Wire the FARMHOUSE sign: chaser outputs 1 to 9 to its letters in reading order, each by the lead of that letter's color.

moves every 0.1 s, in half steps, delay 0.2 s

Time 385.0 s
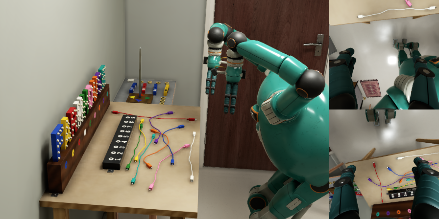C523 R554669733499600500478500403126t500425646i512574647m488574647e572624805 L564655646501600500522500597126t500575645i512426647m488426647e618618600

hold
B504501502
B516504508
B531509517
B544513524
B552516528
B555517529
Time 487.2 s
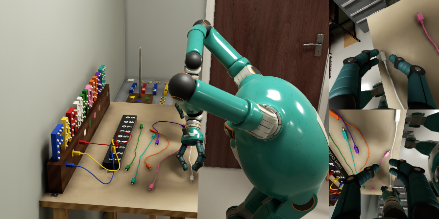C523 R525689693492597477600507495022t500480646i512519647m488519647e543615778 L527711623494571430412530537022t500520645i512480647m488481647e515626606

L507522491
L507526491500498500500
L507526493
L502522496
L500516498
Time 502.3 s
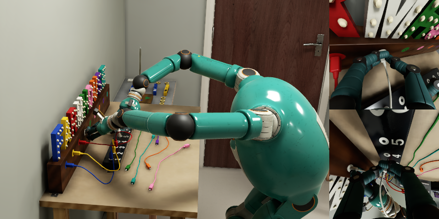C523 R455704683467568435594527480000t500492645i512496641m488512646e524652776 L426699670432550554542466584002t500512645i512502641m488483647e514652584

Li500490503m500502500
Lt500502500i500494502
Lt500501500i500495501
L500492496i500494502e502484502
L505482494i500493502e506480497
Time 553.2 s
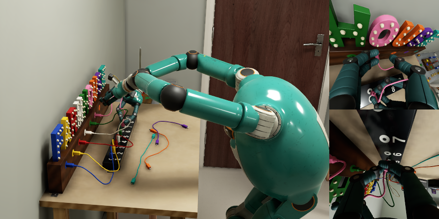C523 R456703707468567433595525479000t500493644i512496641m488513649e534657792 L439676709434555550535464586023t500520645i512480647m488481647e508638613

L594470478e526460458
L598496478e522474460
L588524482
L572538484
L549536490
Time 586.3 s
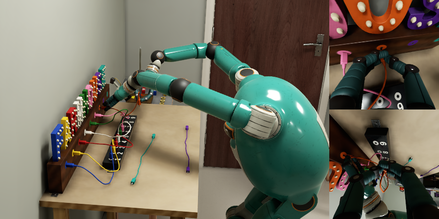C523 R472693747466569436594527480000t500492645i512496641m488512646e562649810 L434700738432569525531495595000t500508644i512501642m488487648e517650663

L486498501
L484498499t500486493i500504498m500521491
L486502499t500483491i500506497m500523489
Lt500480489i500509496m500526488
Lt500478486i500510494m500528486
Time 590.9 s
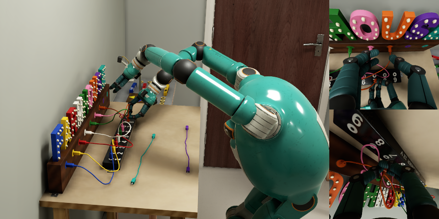C523 R462703720435571473565532431000t500492645i512496641m488512646e541647796 L448672725436575512514496599022t500520645i512481647m488481647e519626652

L571512422495470488500
L571514420493472487500
R500502500 L571518420493472487500
L571520420493470487500e502486456
L569522422493468489500e498494458
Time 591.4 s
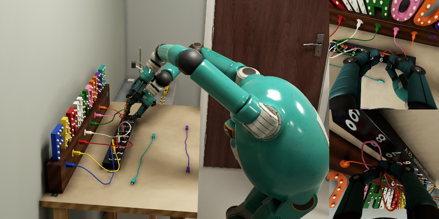C523 R459703719432570477559533426000t500492645i512496641m488512646e539648794 L467673704443582493488500599022t500520645i512481647m488481647e522613638

L569526424493468491500e490506457
L560522435493474493500e489510463
L545518450495480494500
L527512470496488496500
hold
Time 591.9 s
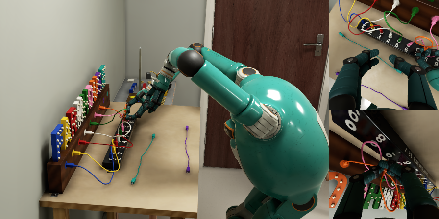C523 R459703719432570477559533426000t500492645i512496641m488512646e539648794 L485678683453585474463508593022t500520645i512481647m488481647e522612626

hold
hold
hold
L500500500
L504502496500498500500
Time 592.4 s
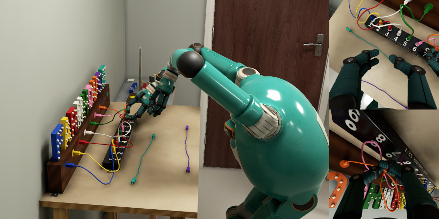C523 R459703719432570477559533426000t500492645i512496641m488512646e539648794 L489680679456585471458510590022t500520645i512481647m488481647e522612624

L518508481498492498500
L533514463496486498500
L551522442492478497500
R500500500 L563528427490472495500
L567534423490470495500
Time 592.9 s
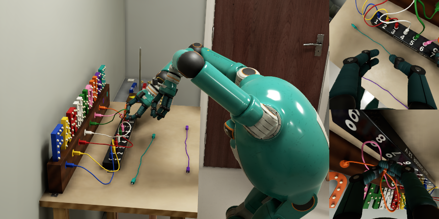C523 R459703719432570477559533426000t500492645i512496641m488512646e539648794 L494682674460585466452512587022t500520645i512481647m488481647e522612623

R500502500m500467479 L569536424490470497500e506494478
R500510500500500498500 L569538426488472497500e506494482
R500514500 L566540427488472497500e499500486
R498514498 L560548431488470497500e493510493
R494508495 L551552440488470499500
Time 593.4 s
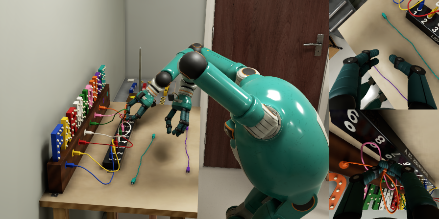C523 R459705719433570477559533426000t500492645i512496641m488512646e539648794 L513691653473581449431521570022t500520645i512481647m488481647e523610616

R492508497 L540560455486472499500
R492504497t500528481m500474487 L527560470486474501500
R496508500 L515556483488476501500
R500512500 L507546493490480501500
R502516500 L500530498492486499500
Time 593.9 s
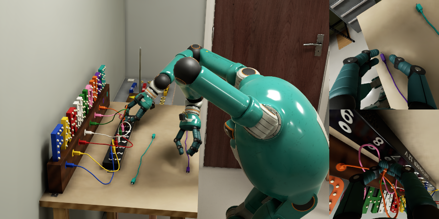C523 R458707718433570477559533426000t500493644i512496641m488513646e537650793 L524706640488574434416528547022t500520645i512481647m488481647e519616619

R502518502 L498516500496492500500
hold
hold
L498500502500500500500
hold
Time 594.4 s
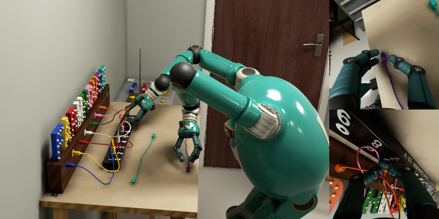C523 R458708718432570477559533427000t500494643i512496641m488514647e537651793 L525711639494571430412530537022t500520645i512481647m488481647e515622624

R500514502 L500504500
R500520504 L505514494
R498526504 L507522493
R496530504 L505528492
R496528504 L503526494
R502526504 L500522498e495510510
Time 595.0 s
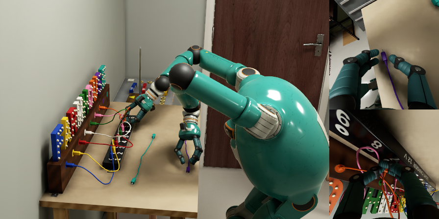C523 R458709718432569477559533426000t500494643i512496641m488514647e537651794 L526714638494571430412530537022t500520645i512481647m488481647e514623625

R504524504 L498516500e497504508
hold
R502518502 Lt500502501
R502506500
R502498500 Lt500503502
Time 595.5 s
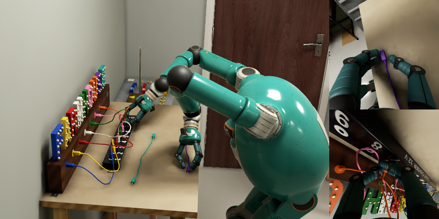C523 R458709718431569476559533426000t500494643i512496641m488513647e537651794 L526718637494571430412529537021t500518644i512481647m488481647e513626627

R502498500
Lt500505502
hold
Lt500506502
Rt500524485i500490494m500473487 Lt500498502i500505500m500506500
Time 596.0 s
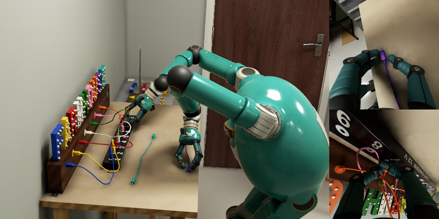C523 R458708718433570477559533426000t500494643i512496641m488514647e537651793 L526718637494571430412529537020t500518645i512481647m488481647e513626627

R500500500t500514492i500499499m500482492 L500502496t500497501
Rt500497500i500514504m500496498 L501502494t500496501i500506500m500506500
Rt500487502i500522505m500505499 Lt500495500i500506500m500506500
Rt500485502 Lt500495500i500506500m500506500
R502502500t500487502m500506500 L500502500t500497500i500506500m500506500
R504502498t500495501m500503501 Lt500500499i500506500m500501499
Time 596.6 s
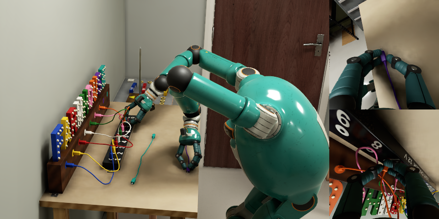C523 R458708718433570477559533426010t500486644i512511645m488516646e537651793 L526718637494571430412530537008t500513646i512488647m488487647e513626626

Rt500500501i500505501 Lt500497499i500504499m500505498
Rt500502500i500506502 Lt500485493i500509495m500514494
Rm500499500 L500502500t500474486i500517490m500523489
Ri500507503 Lt500470481i500520488m500529485
Ri500508503 Li500515491m500530484
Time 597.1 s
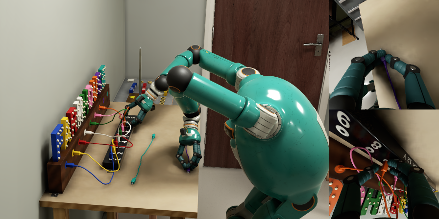C523 R459708718433570477559533426021t500480646i512515645m488520647e537651793 L526718637494571430412530537000t500509645i512497644m488488648e513626626

R506496501 L500496500t500474484i500512493
R514486503i500509502 L500488500
R525466508 L500472500502502500500t500478488i500508496m500528486
R535448511i500501500e531466519 L500460500504504496500t500484492i500504498m500524489
R545442512506498499500i500497499e533458517 L498460502509508493500t500490496i500500501m500519492
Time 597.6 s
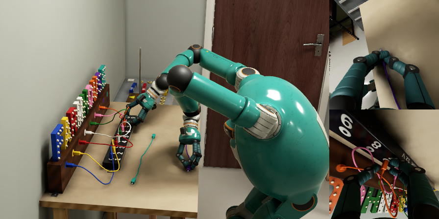C523 R461706719433571477559533427024t500480646i512522648m488519647e538650794 L526717637494571430412530537000t500507644i512503641m488487648e513625625

R551446512516496495500i500496499 L495470506513512491500t500490496
R551462510527492492500 L495482508515516489500m500518492
R548478506533490491500i500498500 L493488509517516489500
R546494502537490489500 L493492509517516489500
R544500500537490487500i500499500 L493492509517518491500
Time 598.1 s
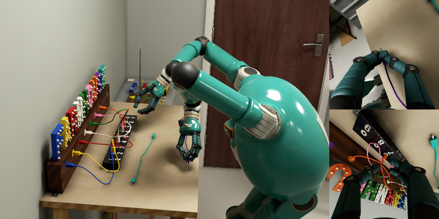C523 R473693722436575485563541434023t500480646i512520647m488519647e545640797 L525709638493579439419531550000t500509645i512501643m488487648e517619616

R544504500535488487500 L493492509517518491500
R546504500535488485500 L493492509517518491500
R546504502535488485500e483472468 L495494510515518491500
R546504502534486483500e483474464 L493494509515518491500
R544504500532486481500e483476466 L493492509517518493500
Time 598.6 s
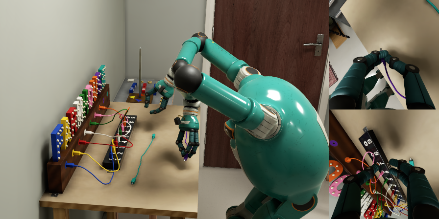C523 R486694723446584506574551457022t500480646i512519647m488519647e541634791 L523707641491588453431529567000t500509645i512501643m488487648e519619605

R546506500532486481500 L493492509517518493500
R544504500532486481500 L493492509517518493500
R546506502532486479500 L493494509516520495500
R544504502530488477500 L493492511516520495500
R544504502528488476500 L493492509516520495500
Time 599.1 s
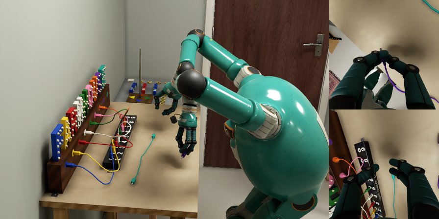C523 R499695724458587525587547483022t500480646i512519647m488519647e537628782 L521705644491594469446521581000t500509645i512501643m488487648e521620595

R544504500528486474500 L495494510516520497500
R546506500528486474500 L495496508516520497500
R544506500526488474500 L495496506514516497500e515504471
R544506502525488472500e485492461 L498496502510512499500
R546504502523486470500e494478457
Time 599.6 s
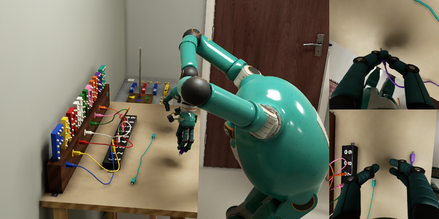C523 R511697725473585544596528505022t500480646i512519647m488519647e531625771 L520703647489598485462510592000t500509645i512501643m488487648e525622586

R544506502523488470500e494478455 L500500500502502500500
R538514501521488470500e486498457
R532530501521490468500e478512454 Lm500519491
R522544500519490466500e477516446
R510554499519490468500e472528447
